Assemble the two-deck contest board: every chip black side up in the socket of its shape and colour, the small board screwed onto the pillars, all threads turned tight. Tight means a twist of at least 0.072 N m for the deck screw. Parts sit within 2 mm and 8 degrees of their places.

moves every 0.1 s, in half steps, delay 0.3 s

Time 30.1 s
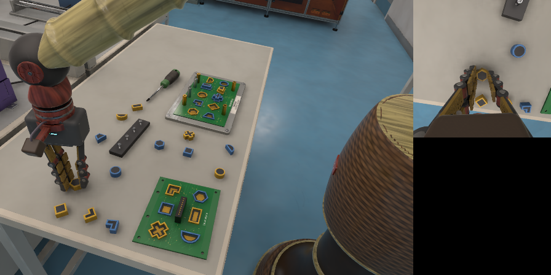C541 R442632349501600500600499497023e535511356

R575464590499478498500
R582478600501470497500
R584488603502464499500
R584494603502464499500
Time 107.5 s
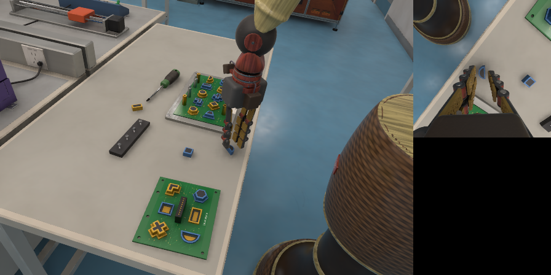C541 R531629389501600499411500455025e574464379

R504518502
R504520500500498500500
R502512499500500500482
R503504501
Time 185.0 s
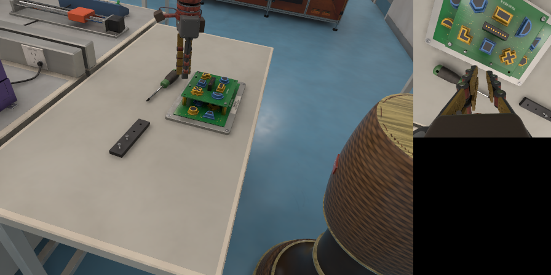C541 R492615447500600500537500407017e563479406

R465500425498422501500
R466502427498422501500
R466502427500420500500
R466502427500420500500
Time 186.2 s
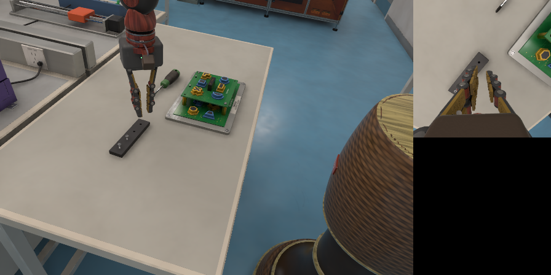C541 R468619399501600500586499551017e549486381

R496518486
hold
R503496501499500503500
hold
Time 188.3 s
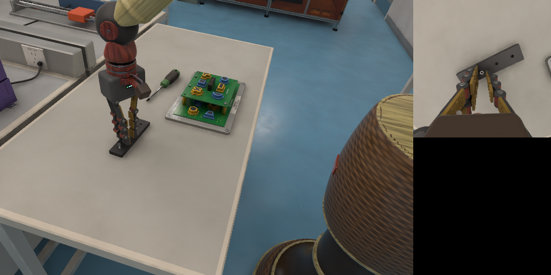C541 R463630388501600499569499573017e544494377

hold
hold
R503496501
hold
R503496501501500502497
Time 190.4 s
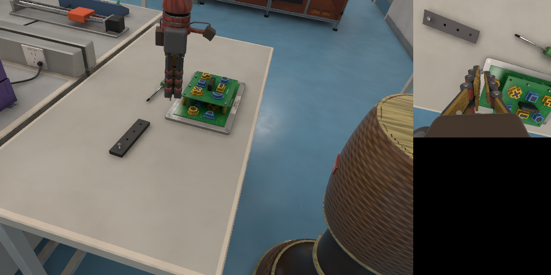C541 R493610419500600499479501598008e566470392

R579490580502420499500
R580492582502420499500
R580494582502422499500
R580498582502422499500
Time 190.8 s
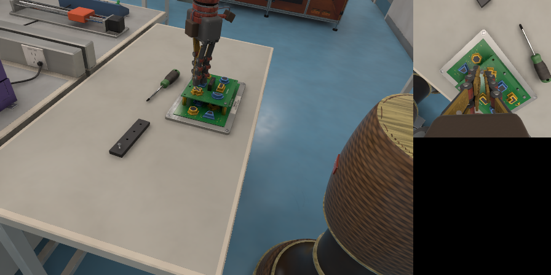C541 R509608436500600499429501570008e576466400

R581500581502424499500
R585508583502436499500
R580516582502452499500
R553530554502474499500
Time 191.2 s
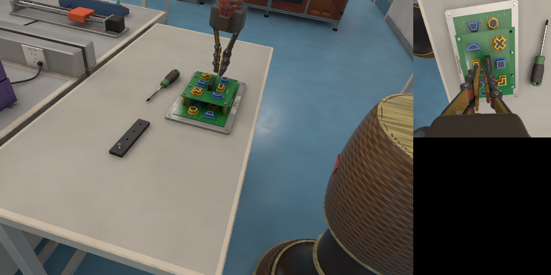C541 R525608453500600499402500521008e584464408

R522536524
R504526502
hold
hold
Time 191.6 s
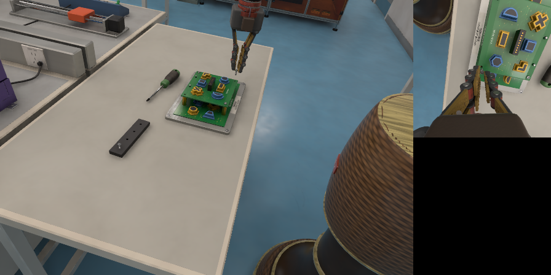C541 R537614465500600499400500499008e587467416

hold
hold
hold
R501498497
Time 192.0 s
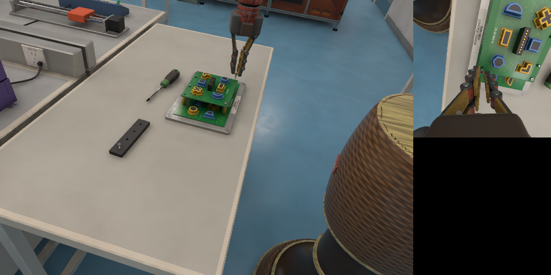C541 R537616465500600500400500499008e587468416

R500498496
R501498494
hold
hold
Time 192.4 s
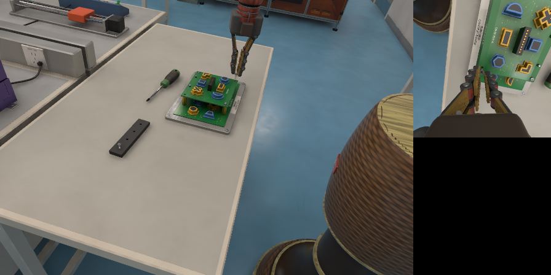C541 R537616465500600500400500499008e587468416

hold
R501502497
R502508496
R502510496
R501506497
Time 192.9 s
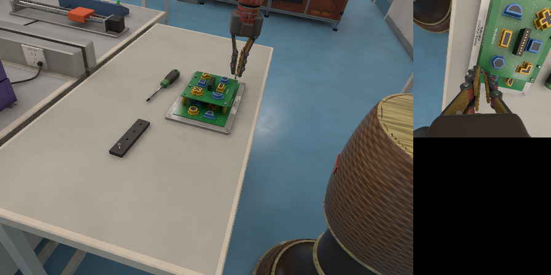C541 R537616465500600500400500499008e587468416

R501502497
hold
hold
hold
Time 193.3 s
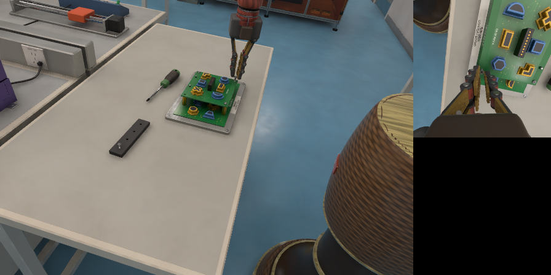C541 R537618464500600500400500499008e586469416

hold
R502502499
R502508499
R502512499
R502516499500508500500
R505516497498548501500
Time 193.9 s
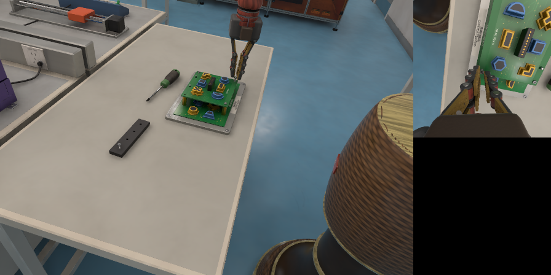C541 R537619464500600500400500499008e586469417

R505504497500592500500
R508498495500614500500
R506498494500612500500
R504498495500572500500
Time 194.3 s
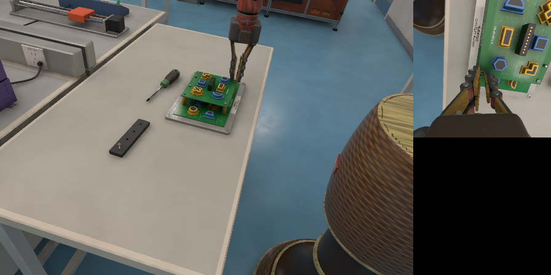C541 R537621464500600499402500522008e585471418

R502498496500528500500
hold
hold
R501498497500498500505
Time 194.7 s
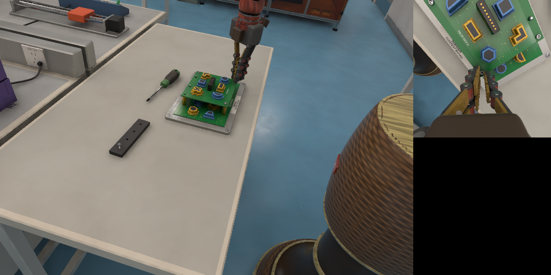C541 R538621464500600500435500576008e586470417

hold
hold
hold
hold
R502496499500500500500
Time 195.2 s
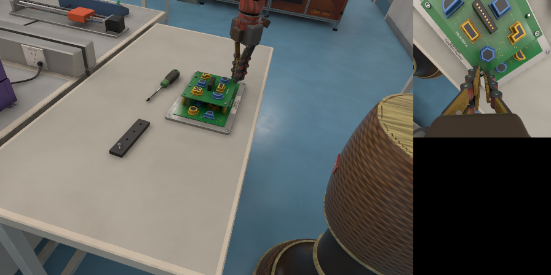C541 R538621464500600499435501576008e586470417

R506494501
R519494507
R530496514
R521498518
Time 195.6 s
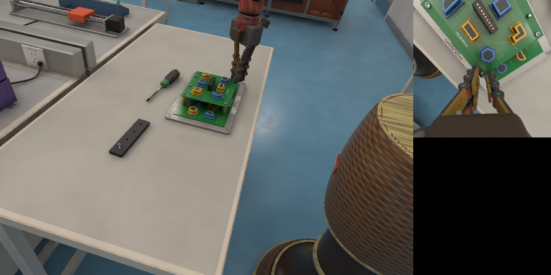C541 R538621464500600499435501576013e586470418

R497498514
R471498492
R460498471
R469498463
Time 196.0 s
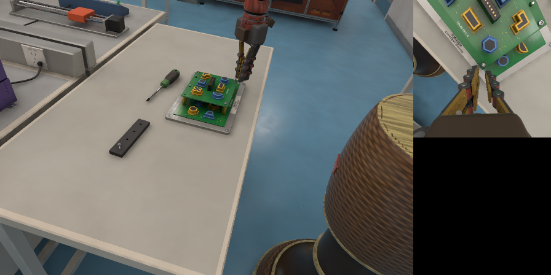C541 R542621467500600499435501576013e588470419

R491496470
R526496500
R547494530
R536494534
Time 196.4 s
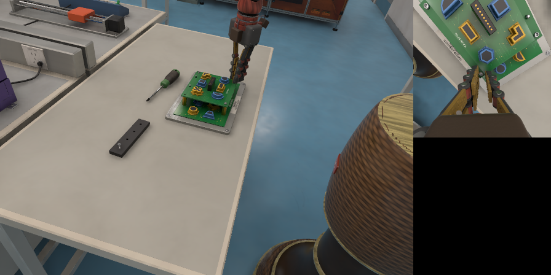C541 R536622462500600499435501576013e585471416

R507496522
R473498495
R461502468
R467500462
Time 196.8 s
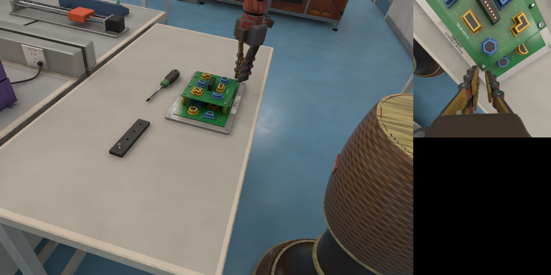C541 R542621467500600499435500576013e588470419

R491498470
R527494502
R547494530
R537494533
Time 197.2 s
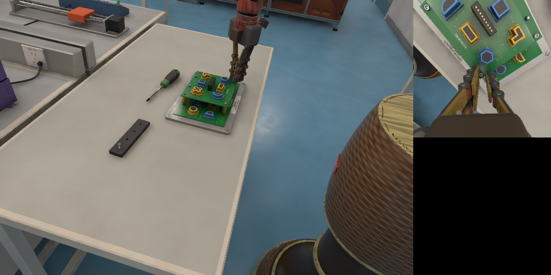C541 R536622462501600499435501576013e585471416

R508498521
R473498495
R460500471
R467500462
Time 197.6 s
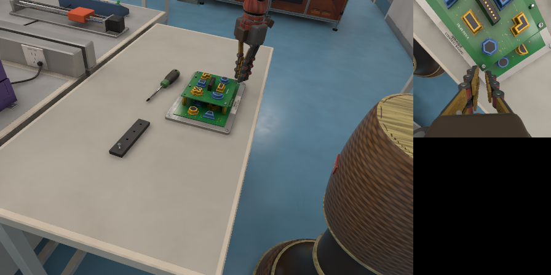C541 R542621467500600499435500576013e588470419

R491498470
R527496502
R547494530
R537496533
